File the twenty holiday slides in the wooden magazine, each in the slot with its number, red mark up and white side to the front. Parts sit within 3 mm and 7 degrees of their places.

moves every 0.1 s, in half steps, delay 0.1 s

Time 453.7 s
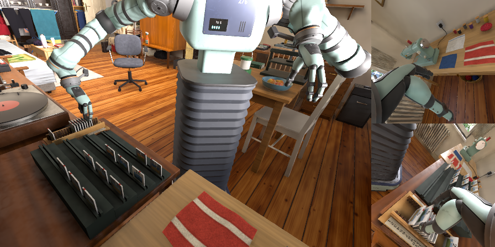C532 R410596408488599509576515437030t513509604i513567605m505538552e416518479 L580540367500600500486500599081t513510603i518411604m503410605e642528408

R496504507491500488500
R494508506492500491500
R494512506492500493500
R497516505494500494500
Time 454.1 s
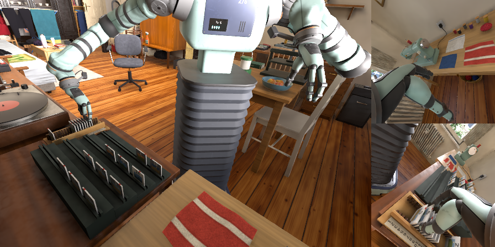C532 R409598409496600501577504436031t513509604i513567605m505538552e418523480 L580540367500600500486500599081t513510603i518411604m503410605e642528408

R500516504498500496500
R501508503
R501500503500500500500
hold
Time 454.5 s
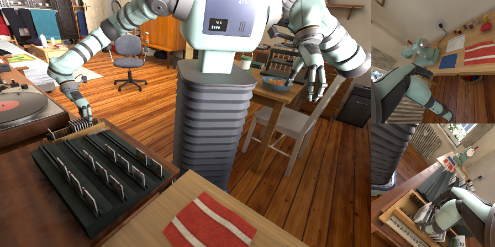C532 R409601409498600500577501436031t513509604i513567605m505538552e419526480 L580540367500600500486500599081t513510603i518411604m503410605e642528408

R502496501
Rt501507500i500494500
R502498501t500502500i500498500
Rt500499500i500501500
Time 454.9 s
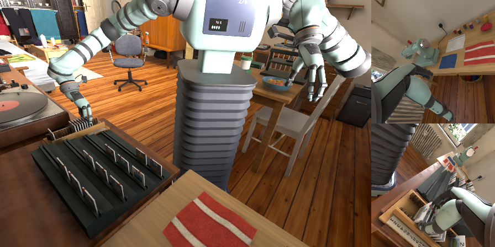C532 R409601409498600500577501436031t513509604i513568605m505538552e419526480 L580540367500600500486500599081t513510603i518411604m503410605e642528408

R502496501t500498500i500501500
R502494501t500498500i500502500
R502488501t500497500i500502500
R502480501t500495500i500505500m500500502
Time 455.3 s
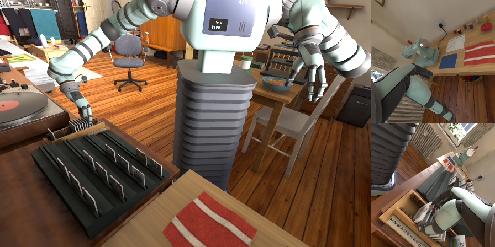C532 R409600409498600500577501436034t513507604i513570605m505538552e419525480 L580540367500600500486500599081t513510603i518411604m503410605e642528408

R502474501t500496500m500499505
R504470498t500498500m500498506
R520472481m500499506
R538478462i500501500m500500505
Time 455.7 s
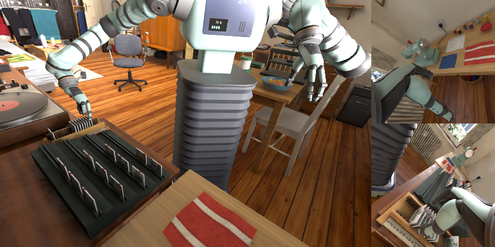C532 R409596408498600500577502436039t513503604i513574605m505536557e418523481 L580540367500600500486500599081t513510603i518411604m503410605e642528408

R554482441
R563482430498500499500m500500503
R566484425
R567486423499500497500m500500501
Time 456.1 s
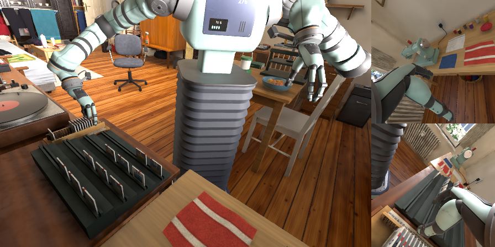C532 R423592393498600500577501436039t513503604i513575605m505536562e415523472 L580540367500600500486500599081t513510603i518411604m503410605e642528408

R569490424
R568494426
R567496428498498499500
R563498430e506532434
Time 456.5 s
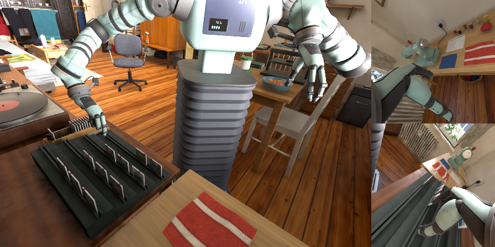C532 R436592378499600500577501436039t513503604i513575605m505536562e413526462 L580540367500600500486500599081t513510603i518411604m503410605e642528408

R554502441
R543502453
R529500470
R518500485
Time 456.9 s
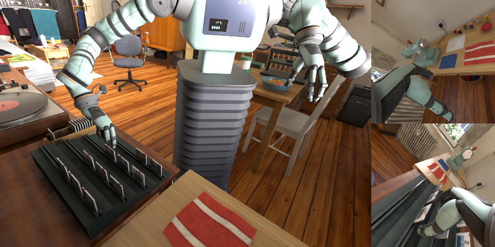C532 R447593365499600500578500437039t513503604i513575605m505536562e414532448 L580540367500600500486500599081t513510603i518411604m503410605e642528408

R510498494
hold
hold
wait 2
R501510503t500505500i500495500
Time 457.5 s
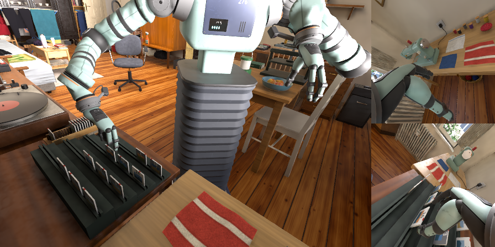C532 R449593364500600500578500437039t513503604i513575605m505536562e415533446 L580540367500600500486500599081t513510603i518411604m503410605e642528408

R501522503
R502518501501498498500t500505500i500495500
R502512501t500504500i500495500
R501506503t500504500i500495500
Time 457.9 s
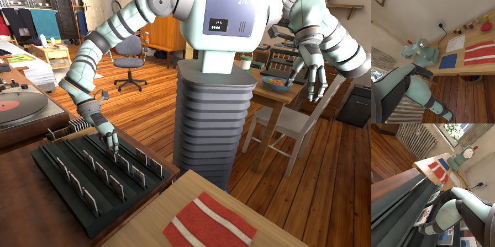C532 R449597363500600500578500437033t513508604i513570605m505536562e416535445 L580540367500600500486500599081t513510603i518411604m503410605e642528408

Rt500499500i500499500
Rt500503500i500496500m500500499
Rt501508500i501492500m500500497
hold
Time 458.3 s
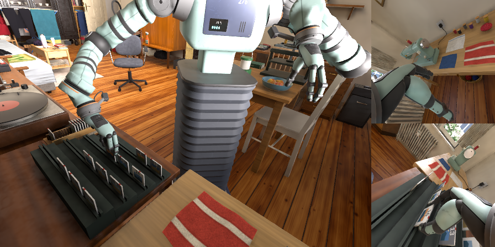C532 R449598364501600500578500438031t513508604i513568605m505536562e417536445 L580540367500600500486500599081t513510603i518411604m503410605e642528408

R502496501t501510499i501491499m500500497
R502490501t500509499m500500497
R501482503
R501470503m500500497
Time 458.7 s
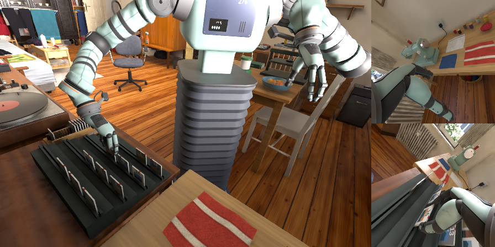C532 R449597363500600500578500438030t513510604i513568605m505536559e417535445 L580540367500600500486500599081t513510603i518411604m503410605e642528408

R498462503
R478470515501500503500
R455480527502500504500m500500498
R434484538504502505500
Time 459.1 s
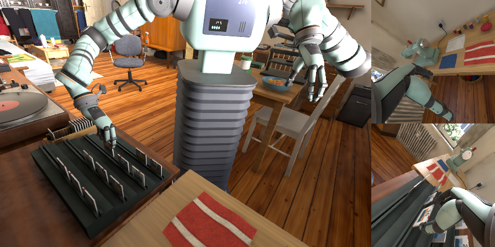C532 R446591365499600501578501438030t513510604i513567605m505536556e414531447 L580540367500600500486500599081t513510603i518411604m503410605e642528408

R420486544503500506500e488470537
R413486547505500507500m500501498e491472536
R412486549506500506500
R415488548506500506500
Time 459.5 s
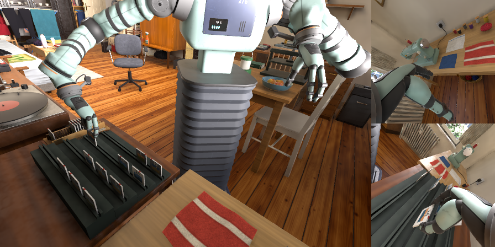C532 R429588374495600504578506437030t513510604i513567605m505537554e411524455 L580540367500600500486500599081t513510603i518411604m503410605e642528408

R414490545505500507500
R416490546505500507500
R419490545505502507500
R431492539505502507500
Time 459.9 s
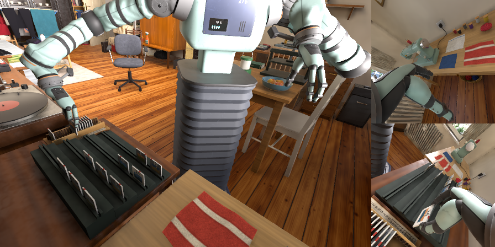C532 R410587384491599507577511438030t513510604i513567605m505538553e409518460 L580540367500600500486500599081t513510603i518411604m503410605e642528408

R445494531504500505500
R465496521502500504500
R480496514502500504500
R492496507
